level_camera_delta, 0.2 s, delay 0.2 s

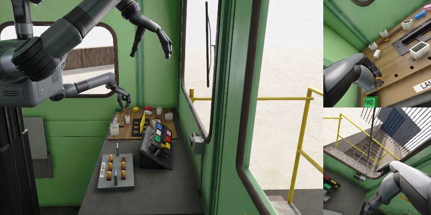R -37 120 948, 0 100 0, 100 0 -6, 96, tips 17 -13 122, 29 106 123, 6 107 125, -18 107 121. L -245 573 1761, 0 100 0, -99 0 -17, 4, tips 17 -34 123, 24 -54 124, 6 -56 125, -13 -40 60. Base. Camera 639, 0 31 95, 100 -1 0

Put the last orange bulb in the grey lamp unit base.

R500500500 L527471426500505500496t501491498i500503498m500505498r500499498
